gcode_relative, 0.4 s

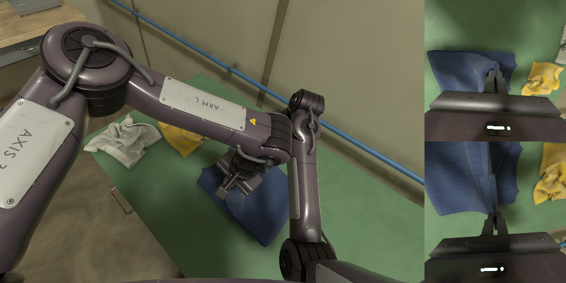R 563 -197 975, 18 19 -97, 68 69 26, 7. L 413 -49 975, 18 19 -97, 68 68 26, 4. Base. Head 0 52. Camera 133 0 1533, 61 0 -79, 0 -100 0

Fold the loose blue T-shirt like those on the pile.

T1 G91 G1 X0.8 Y-0.8 Z-0.7 A0.1 B-0.1 C0.0 S4.0
T2 G91 G1 X0.8 Y-0.7 Z-0.4 A0.1 B-0.1 C0.0 S0.0
M100 (base) -0.6 -0.5 0.0
